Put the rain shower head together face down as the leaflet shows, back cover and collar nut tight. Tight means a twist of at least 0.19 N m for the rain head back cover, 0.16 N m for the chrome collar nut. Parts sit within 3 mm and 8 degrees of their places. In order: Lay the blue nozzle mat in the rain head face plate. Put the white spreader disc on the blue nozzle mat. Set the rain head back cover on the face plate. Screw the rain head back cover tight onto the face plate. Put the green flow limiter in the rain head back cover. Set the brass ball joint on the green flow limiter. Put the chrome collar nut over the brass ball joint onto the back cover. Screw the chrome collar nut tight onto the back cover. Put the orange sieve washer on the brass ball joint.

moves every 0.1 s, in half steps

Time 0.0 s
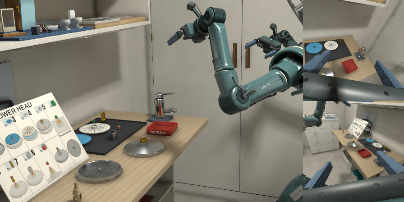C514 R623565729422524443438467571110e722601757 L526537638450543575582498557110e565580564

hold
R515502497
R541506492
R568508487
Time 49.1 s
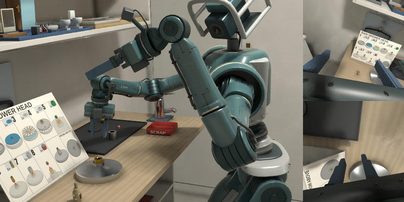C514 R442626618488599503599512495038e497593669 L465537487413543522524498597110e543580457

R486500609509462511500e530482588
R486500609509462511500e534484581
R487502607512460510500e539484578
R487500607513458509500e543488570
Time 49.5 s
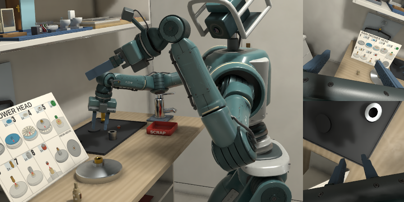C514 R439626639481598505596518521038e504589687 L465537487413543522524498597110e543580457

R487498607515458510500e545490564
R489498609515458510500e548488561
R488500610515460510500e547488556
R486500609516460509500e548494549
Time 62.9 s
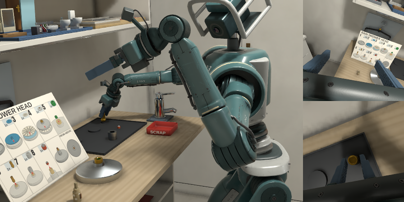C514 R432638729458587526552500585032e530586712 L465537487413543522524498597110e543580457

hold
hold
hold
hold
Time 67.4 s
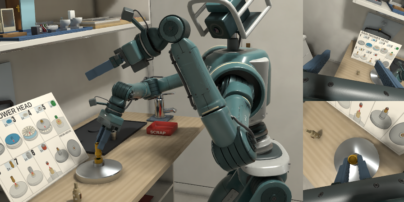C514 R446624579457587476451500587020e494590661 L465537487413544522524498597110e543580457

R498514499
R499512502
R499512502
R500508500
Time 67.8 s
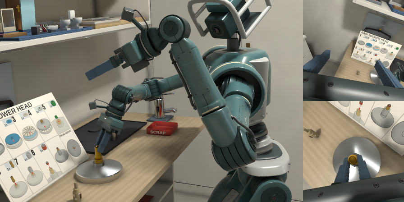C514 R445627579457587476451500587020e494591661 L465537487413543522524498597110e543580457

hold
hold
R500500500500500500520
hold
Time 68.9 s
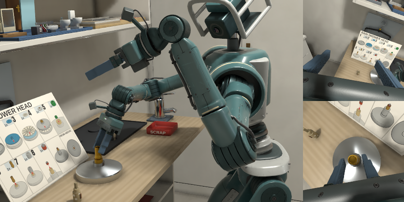C514 R446627579457587476451500587040e494591661 L465537487413543522524498597110e543580457

R512452510502498501524
R512448529504494501500
R510460550510486498500
R505474578517476496500
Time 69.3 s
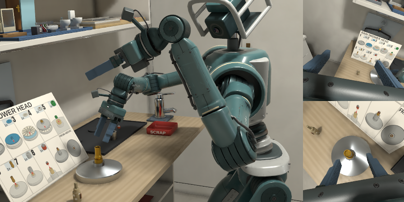C514 R448617585459588477447497585062e494586666 L465537487413543522524498597110e543580457

R502484599521468497500
R502496612525460495500
R502502615526454494500
R502502615528448492500
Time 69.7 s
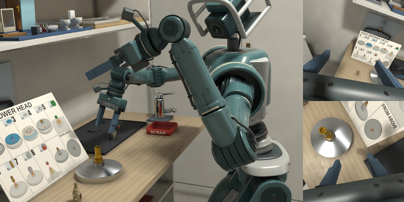C514 R449616610469593482422486561064e499581682 L465537487413543522524498597110e543580457

R501502616529446491500
R501502616528444489500
R501504616526442488500
R501502616523442488500
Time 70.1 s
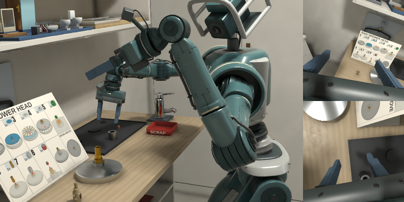C514 R449616636483598490403485521064e506577694 L465537487413543522524498597110e543580457

R502504615519442487500
R502510612517446486500
R500522608516450487500
R500546592512456489500
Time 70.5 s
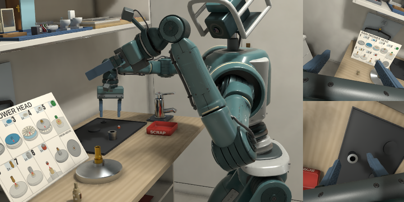C514 R449619659495600497402494481064e513575702 L465537487413543522524498597110e543580457

R500568574509462489500
R499572541506476492500
R500560516504488495500
R502534501501494498500
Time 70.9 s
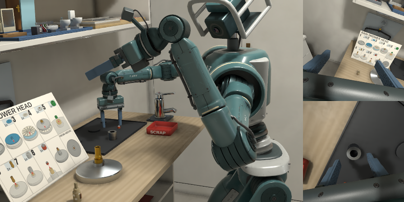C514 R450632667500600500406500466064e515579703 L465537487413544522524498597110e543580457

hold
hold
R500500500
R498504499
R498518496
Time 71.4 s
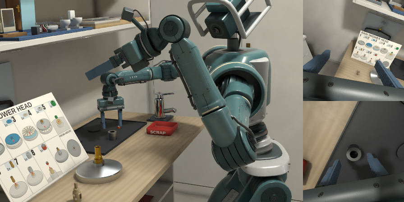C514 R450634667500600500406500466064e515579703 L465537487413543522524498597110e543580457

R500534494500500500487
R500540494
R500536494
R498530496
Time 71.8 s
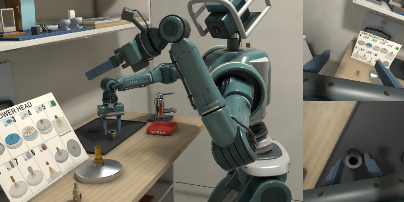C514 R449641666500600500406500466051e514582702 L465537487413544522524498597110e543580457

R498524499
R500514500
hold
hold
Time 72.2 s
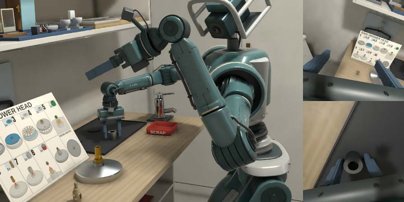C514 R449644666500600500406500466051e514584701 L465537487413543522524498597110e543580457

R500498500500500500460
R500498500500500500460
R500500500500500500460
R500500500500500500460
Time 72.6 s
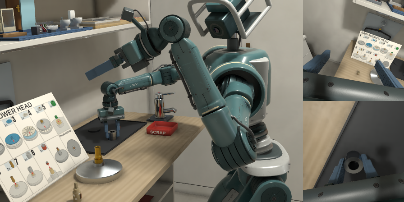C514 R449644666500600500406500466039e515584701 L465537487413543522524498597110e543580457

R500500500500500500490
R500500500500500500490
R500500500500500500490
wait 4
R500472497500496500500
R500444494500488500500
R498420477500476500500
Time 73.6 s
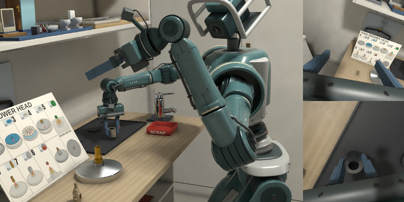C514 R449639665500600500408500462039e514581702 L465537487413544522524498597110e543580457

R499414455500464500500
R496424428500452500500
R497442411501446498500
R496462400501442498500
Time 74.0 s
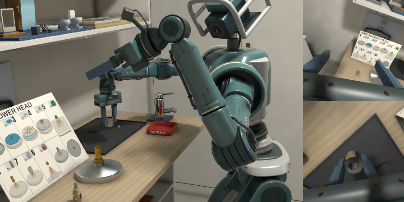C514 R449624654500600500422500438039e508576696 L465537487413543522524498597110e543580457

R496474394500438500500
R495480391500436500500
R495480391500434500500
R495482391500432500500
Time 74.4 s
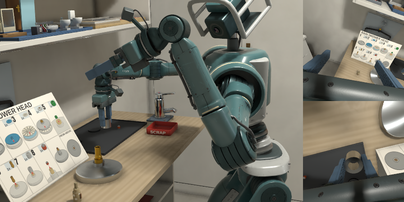C514 R448618628501600500464501407039e498573682 L465537487413544522524498597110e543580457

R494482393499434502500
R495482391499436502500
R495482391500438500500
R495482391502442501500
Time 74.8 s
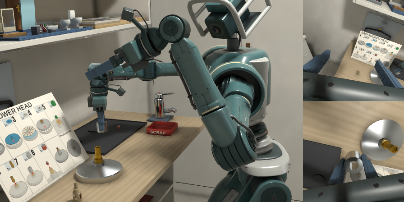C514 R446614604500600500512500401039e491570663 L465537487413544522524498597110e543580457

R496486394502448501500
R496492400499456502500
R497504411499464502500
R496518439500478500500
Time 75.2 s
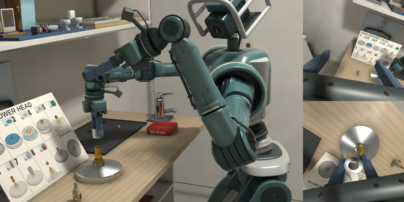C514 R446613583500600500544500410039e489567643 L465537487413544522524498597110e543580457

R497528469500488500500
R498522490
hold
hold
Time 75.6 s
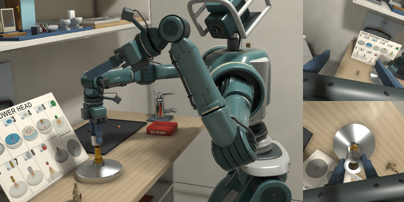C514 R445617579500600500549500413039e489568638 L465537487413544522524498597110e543580457

hold
R501510498498500499500
R503520497
R501528498498500499500
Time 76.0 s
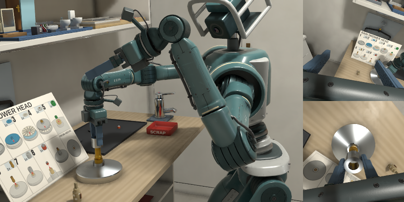C514 R445619578501600499549499413039e489570639 L465537487413543522524498597110e543580457

R500530500
R500532500
R500528500
R500524500
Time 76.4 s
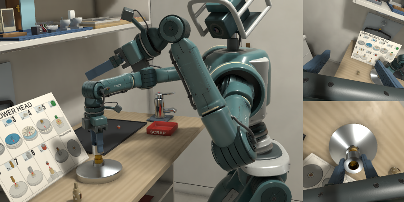C514 R445626578501600499549499413039e490573639 L465537487413544522524498597110e543580457

R500522500
R500520500
R500520500
R500520500
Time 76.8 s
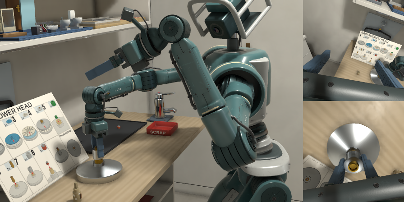C514 R445630579501600499549499413039e490575639 L465537487413543522524498597110e543580457

R500518500
R501512498
hold
hold
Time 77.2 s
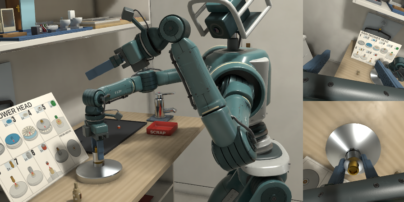C514 R445632579501600499549499413039e490576638 L465537487413543522524498597110e543580457

R500504500500528500500
R500504500498560499500
R500504500498586499500
R500504500498604499500
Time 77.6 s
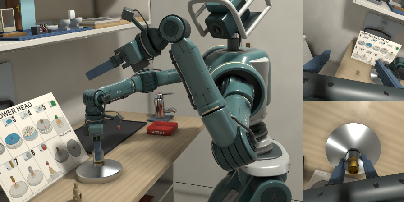C514 R445632579501600499504499400039e490577639 L465537487413543522524498597110e543580457

R498504499497612500500
R498504499497614500500
R498504499497616500500
R498504499497616500500
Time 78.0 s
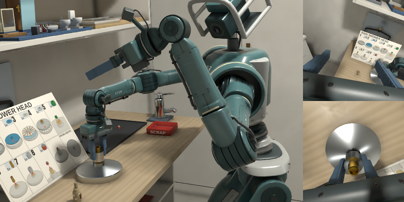C514 R445632579500600500428500430039e490577638 L465537487413543522524498597110e543580457

R498504499496614502500e502518504
R498504499496614502500
R498504499496616502500
R498504499497616503500
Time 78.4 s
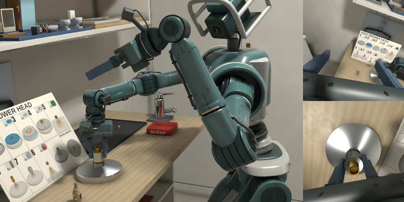C514 R445632579500600500400500507039e491580638 L465537487413543522524498597110e543580457

R498504499497614503500
R498504499497616503500
R498504499499616502500
R498504499499614502500
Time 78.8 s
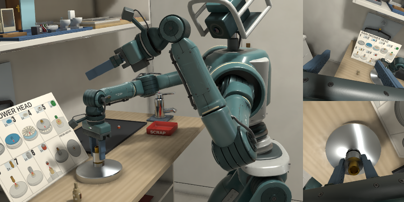C514 R445633579500600501439499579039e491581638 L465537487413543522524498597110e543580457

R500504500499614502500
R500502500499616502500
R500502500499616502500
R500502500500616500500e505516491
